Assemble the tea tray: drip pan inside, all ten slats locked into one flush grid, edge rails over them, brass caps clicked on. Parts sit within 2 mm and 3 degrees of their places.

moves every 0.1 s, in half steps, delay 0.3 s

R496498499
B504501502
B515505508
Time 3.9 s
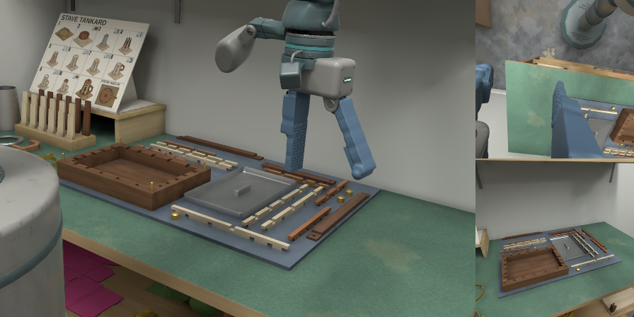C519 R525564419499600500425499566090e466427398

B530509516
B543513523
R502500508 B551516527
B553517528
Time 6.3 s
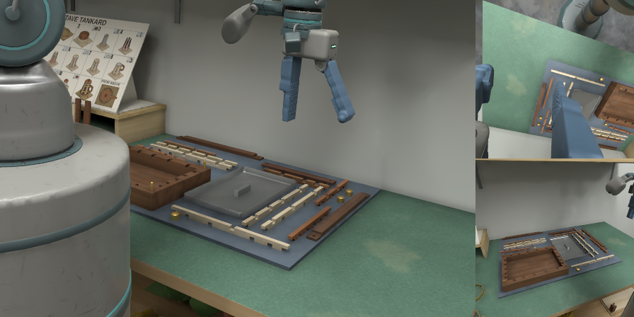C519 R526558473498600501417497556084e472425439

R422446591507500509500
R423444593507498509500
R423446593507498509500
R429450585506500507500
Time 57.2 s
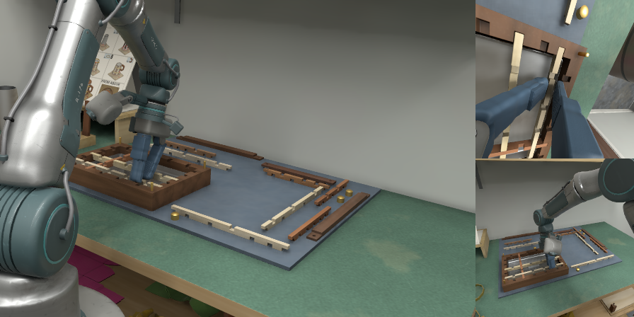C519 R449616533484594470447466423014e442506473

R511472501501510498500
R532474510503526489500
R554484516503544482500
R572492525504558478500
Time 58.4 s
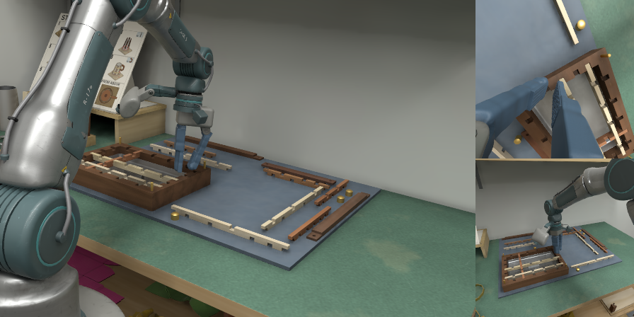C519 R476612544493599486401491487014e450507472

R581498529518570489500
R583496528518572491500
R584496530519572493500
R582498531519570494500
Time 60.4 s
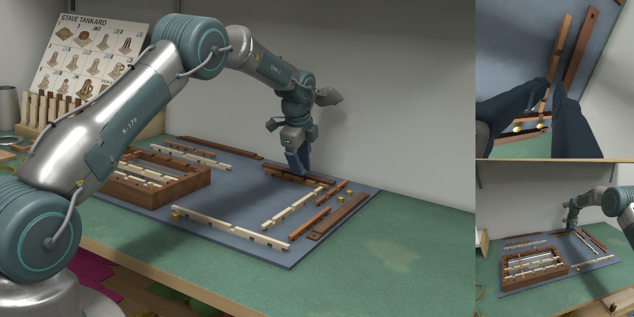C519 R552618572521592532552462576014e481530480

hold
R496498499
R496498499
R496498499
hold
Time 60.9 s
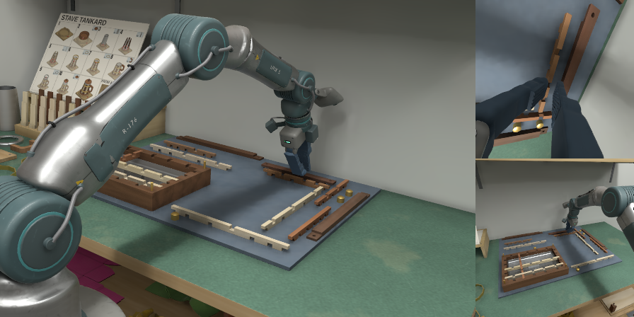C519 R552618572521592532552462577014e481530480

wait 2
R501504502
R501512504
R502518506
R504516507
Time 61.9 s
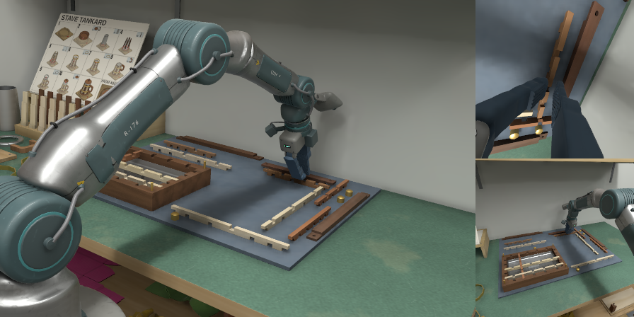C519 R553622574521592532552462577014e482533482

R498508499
R499504498
R499500498
hold
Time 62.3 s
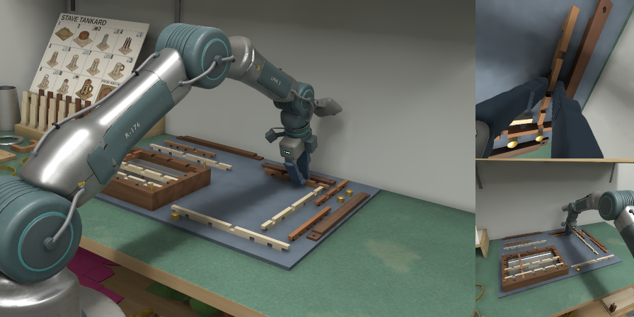C519 R553625574521592532552462577014e482534483

R498498499500500500486
hold
hold
hold
hold
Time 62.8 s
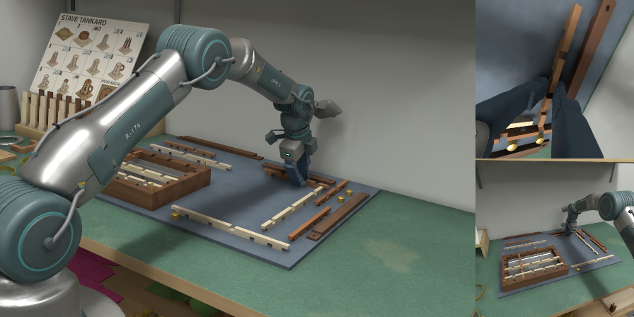C519 R553626574521592532552462577014e482534483

hold
hold
hold
R498480499
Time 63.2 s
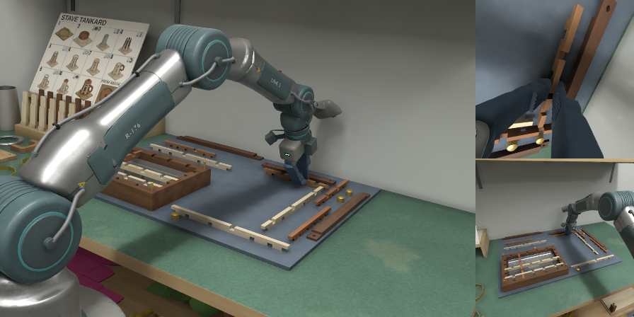C519 R553627574521592532552462577008e482535483

R495462497500498500500
R484436496502494499500
R467422495502486499500
R435420492500472500500
R405434488500458500500
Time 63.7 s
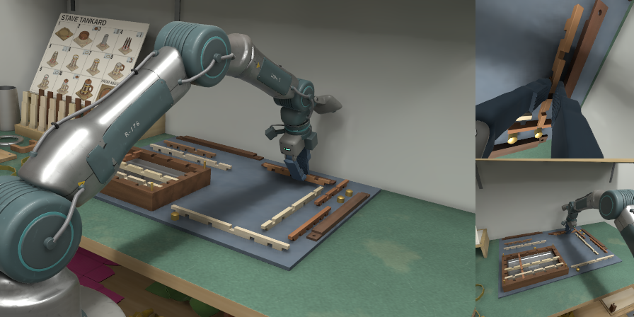C519 R552622574521592532551462577008e482533482

R388454487501450498500
R381472484502448499500
R377488484500446500500
R377494484500444500500
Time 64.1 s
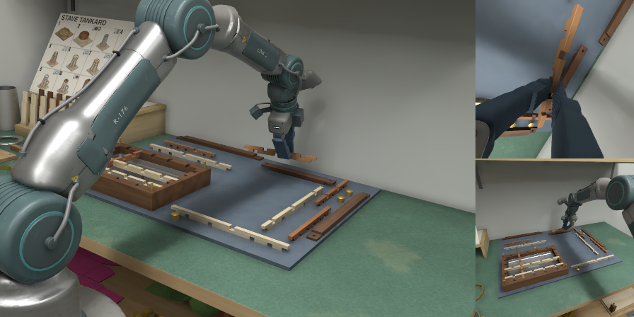C519 R538607572514592537531460586008e475521476

R377498484501444502500
R376498482501444502500
R374500482501444502500
R376498482502444501500
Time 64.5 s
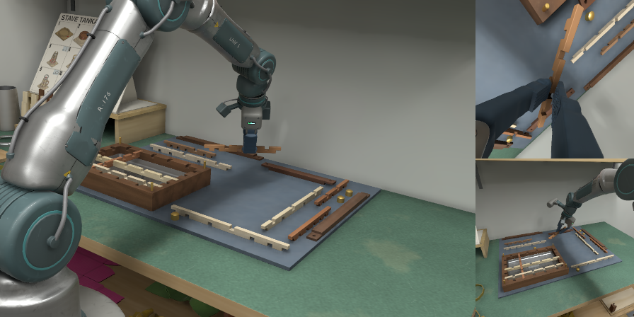C519 R512604569501591541495459591008e465510469

R376498482502444501500
R376498480501446502500
R376500480501446502500
R380502480501446504500
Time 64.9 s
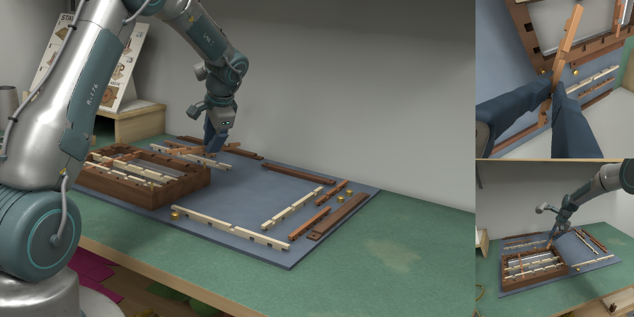C519 R487604566485590540460457581008e457504465

R393512481501450504500
R412526484501460504500
R445536491501476502500
R480536495501490502500
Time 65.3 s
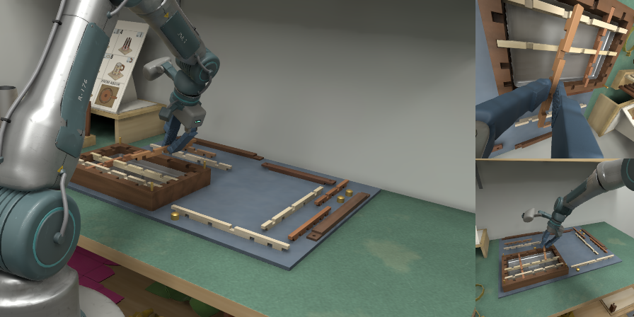C519 R461605562470590532432456559008e449501463

R497520497
hold
R499498496
hold
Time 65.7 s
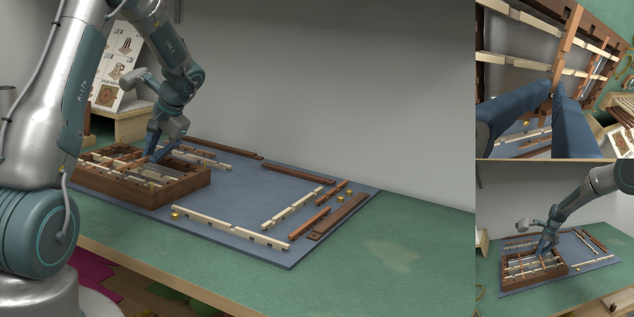C519 R452612561465589528425455548008e447502466

hold
hold
hold
hold
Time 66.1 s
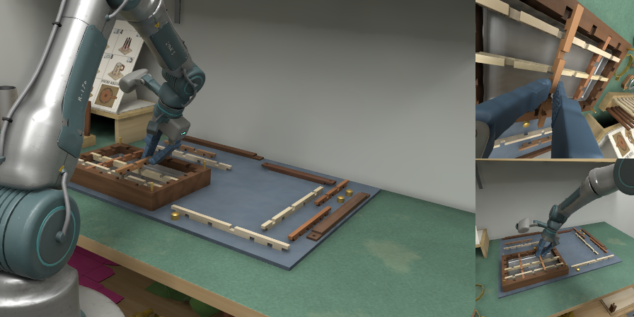C519 R452612561465589528425455548008e447503467

R501496498
R503496497
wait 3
R499498498499498498500
R501502498499498496500
R501504498498498494500
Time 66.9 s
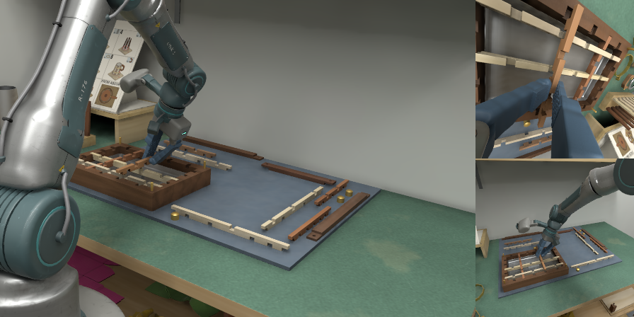C519 R452612560465589528425455548008e448503467

hold
R499500498
R499502496
R501506496
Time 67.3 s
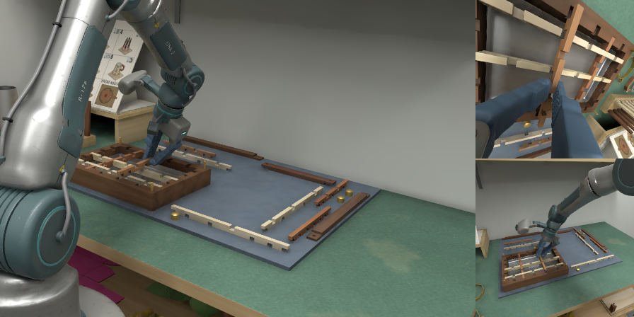C519 R452613560467590527423458548008e447503467

R501506498
R501506498
R499508498
R499504496
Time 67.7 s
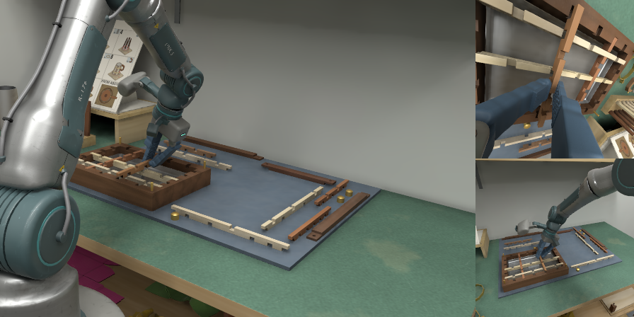C519 R452614560467591527423458548008e447503468

R498502494
R500502494
R501504496498500501500
R501506498497500503500
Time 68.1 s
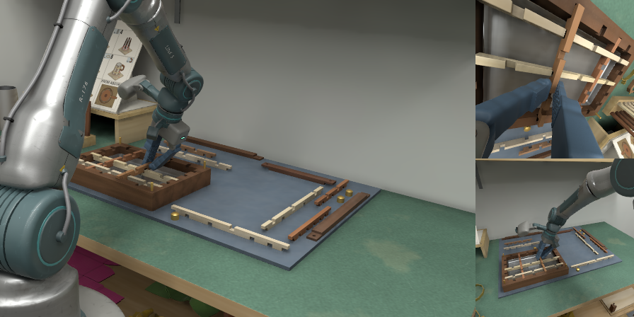C519 R452616560467591527423458548008e447504468

R501506498
R501504498499500502500
R501504496496500501500
R501504498
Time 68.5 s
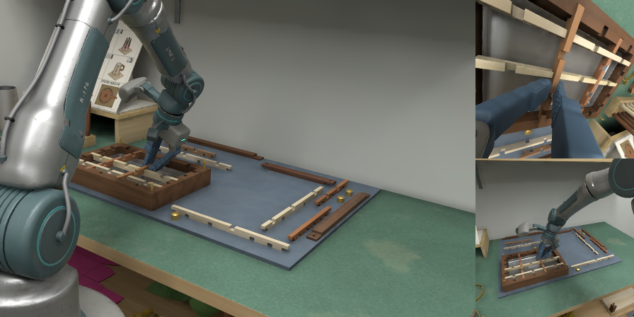C519 R452617560466590525424457549008e448504469

hold
hold
hold
R501498498500500500510
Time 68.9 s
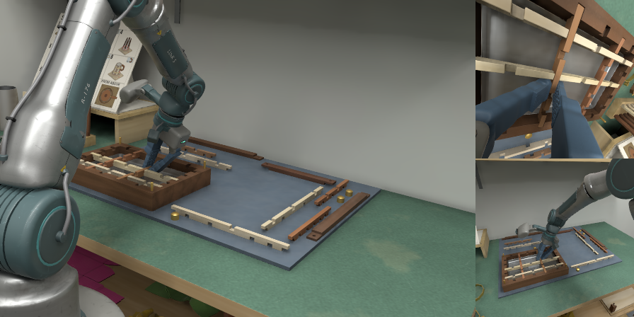C519 R452619560465591524424458550008e448505471

R501498498500500500505
hold
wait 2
R499498498
R498498499
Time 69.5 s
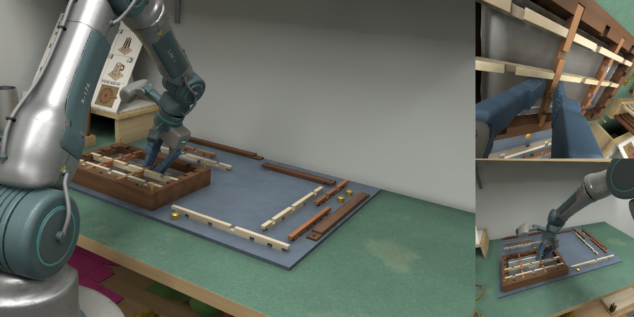C519 R452619560465591524424458550015e448505471

hold
hold
hold
R501482498
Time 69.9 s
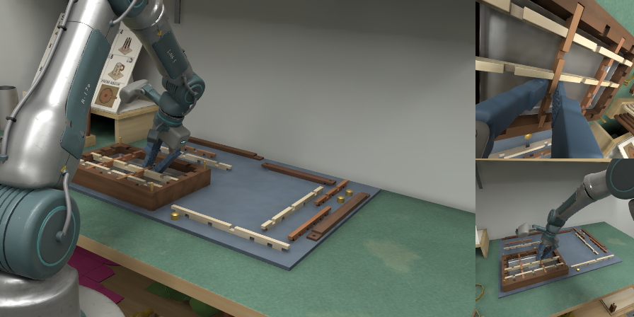C519 R452619560465591524424458550013e448505471

R505466496
R526454488
R552454479
R584466467
R605484461
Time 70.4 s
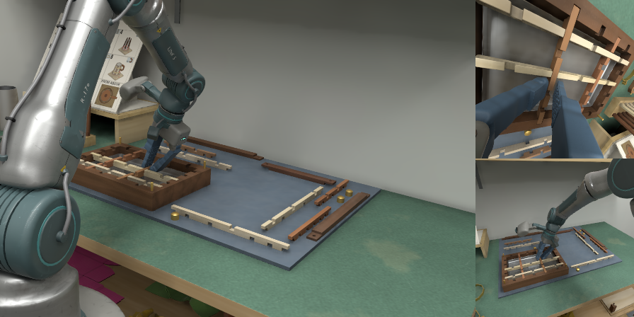C519 R452616560465591524424458550013e448504469

R615496459498500501500
R615498459498500499500
R614498457
R614498457
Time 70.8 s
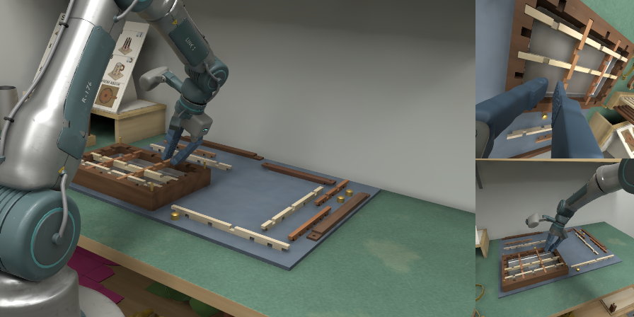C519 R468609554465591524424458549013e454503465

R617500458498500499500
R615500459
R614498457
R615498459499500496500
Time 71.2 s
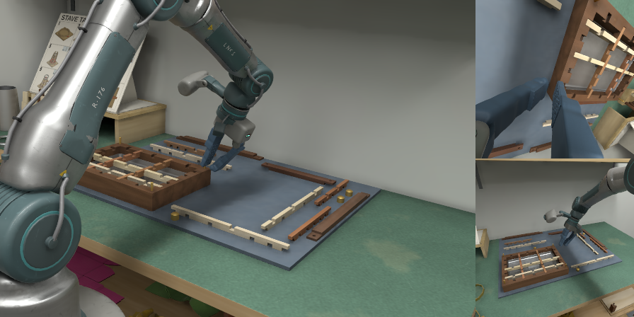C519 R492609546465591524424458550013e465506463

R615500459
R611504460
R600516463498502499500
R581530470
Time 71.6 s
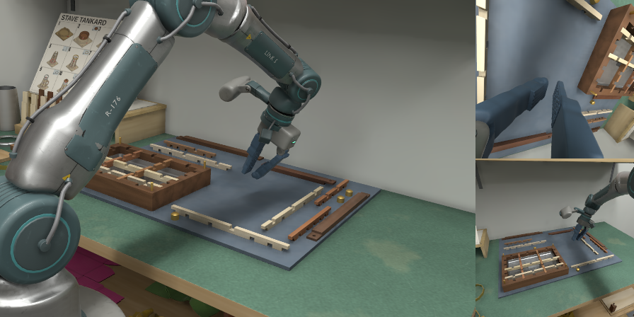C519 R517609537466591523424459550013e477511462

R551536481
R523534491
R503520497
hold
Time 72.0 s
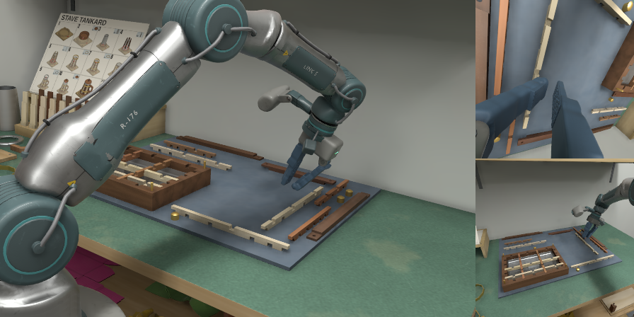C519 R538613530466591522424459551013e489520461

hold
hold
hold
hold
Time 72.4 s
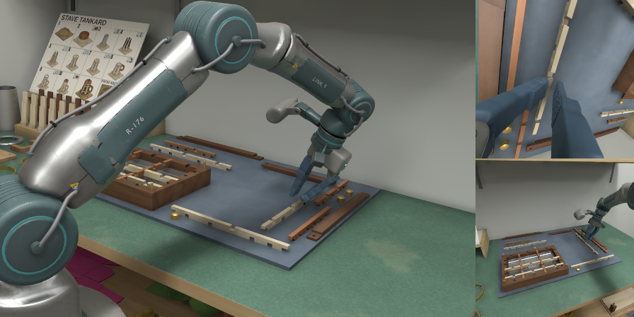C519 R542618529466592522424460551013e492523462

R494496502
hold
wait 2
R496506501
R492514502
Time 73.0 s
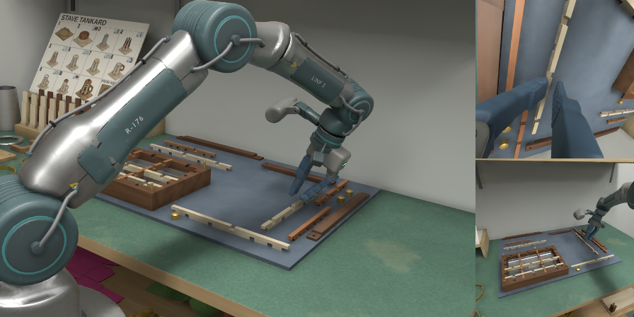C519 R541617529466592522424460551013e492523462

R491518505
R491518505
R492518502
R496518499
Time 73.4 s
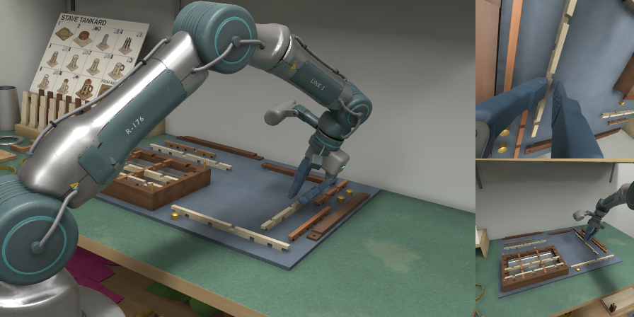C519 R541620529466592522424460551013e492523462

R498514499
R498512499
R498508501
R498504501
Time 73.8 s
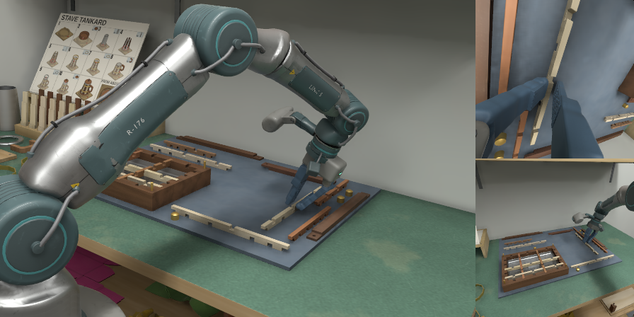C519 R540624530466592522424460551013e492524463

hold
R498498499
R498498499499500498487
hold
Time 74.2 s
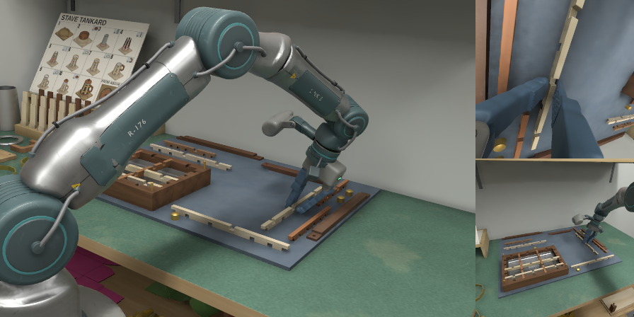C519 R540626530466592522424460551013e493526464

hold
hold
hold
hold
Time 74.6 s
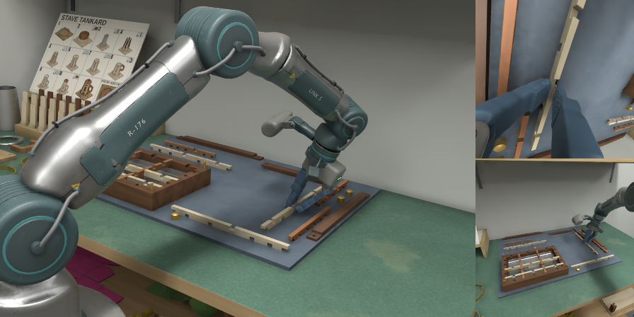C519 R540626530467592522424461551009e493525464

R496480499
R494460502500502500500
R483436507502508499500
R467422516501514502500
R440422530501528502500
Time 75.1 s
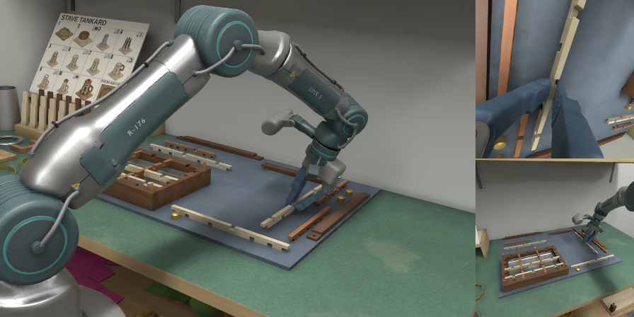C519 R540624530467592522424461551009e492525464

R417436543501540502500
R400456552501548502500
R395472553502552501500
R395486555502552501500
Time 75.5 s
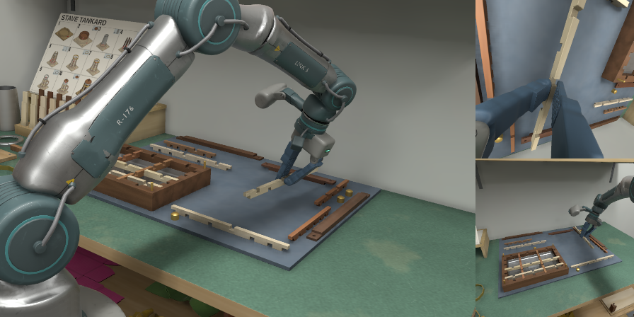C519 R531610535470592527433460562009e485516461

R395492555502552501500
R395496555502554501500
R395496553502554501500
R394496551502554501500
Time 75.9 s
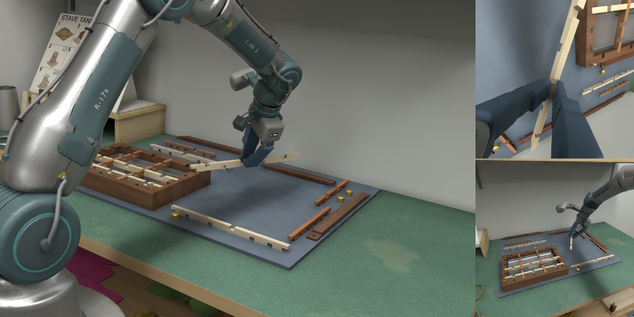C519 R510605546481591536461459583008e468504458

R395498553504554501500
R398498550504552501500
R404496549502550501500
R406496548502548501500
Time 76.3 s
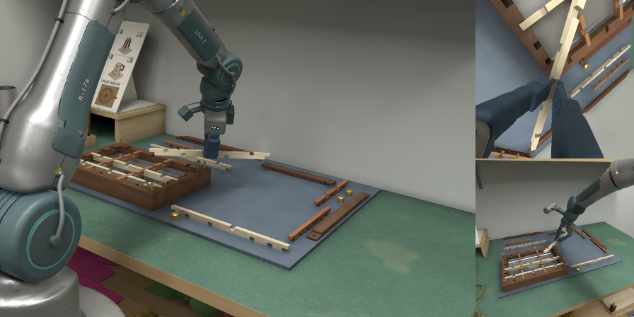C519 R488605558496591541497459591008e453499458

R406496548502548499500
R410506542502546499500
R419518538502542501500
R445530526504530501500
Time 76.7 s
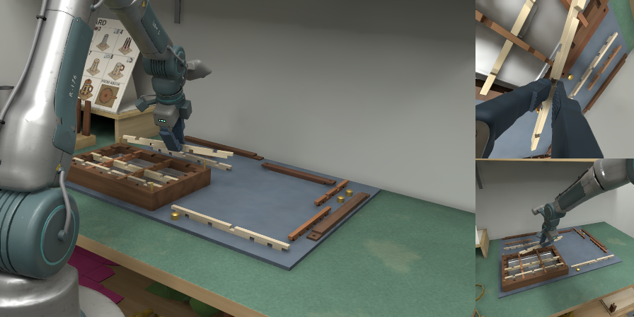C519 R468605568511590541529457586008e442498461

R474534512502516499500
R496526499
R501510496
R501500496
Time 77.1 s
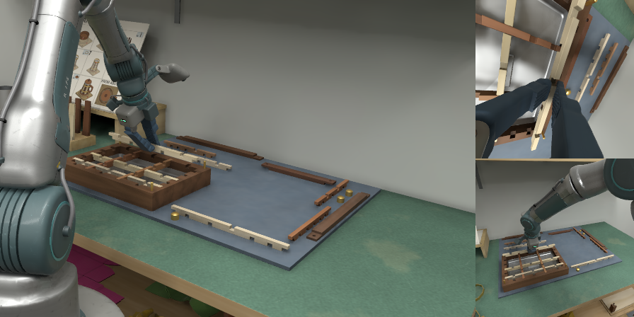C519 R453610576522590538550456575008e433502469

hold
hold
hold
hold
hold
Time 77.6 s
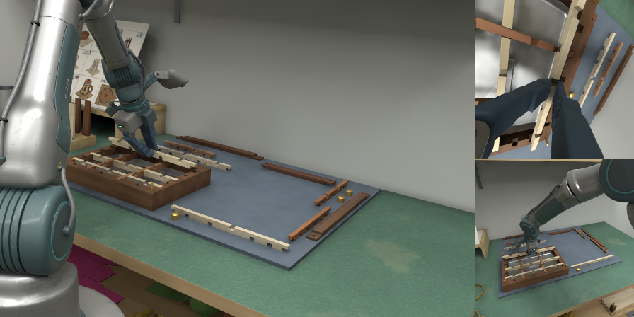C519 R453613576523590538550456574008e432503471

R503496495
R505496494
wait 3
R499498498499500502500
R499498498497500503500
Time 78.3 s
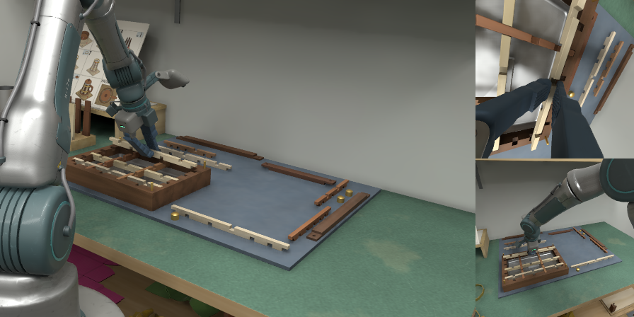C519 R453613575522590538550456574008e433503471

R501500498495500504500
R501502496497500503500
R501504498
R501504498
R499504498
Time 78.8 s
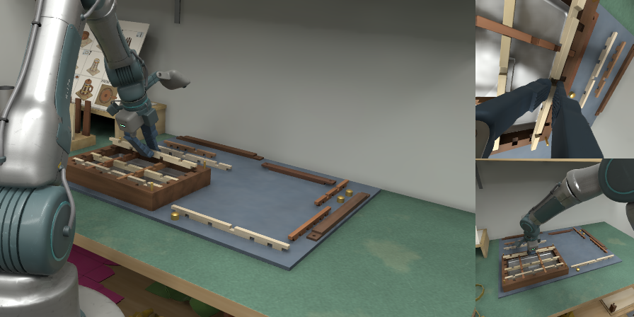C519 R453613575521591535551459575008e433504471

R499504498
R499506498
R501506498
R503506495
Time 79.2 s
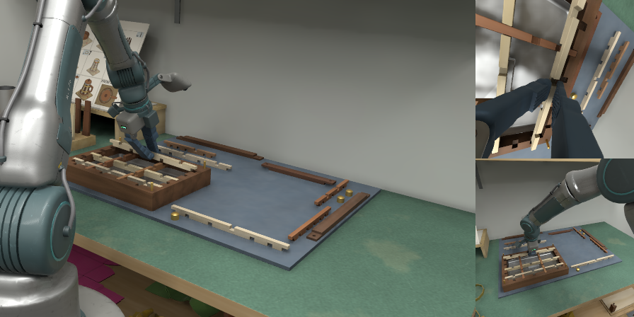C519 R453615575520591535552460576008e433504472

R503504495
R503504495
R503504497499500498500
hold
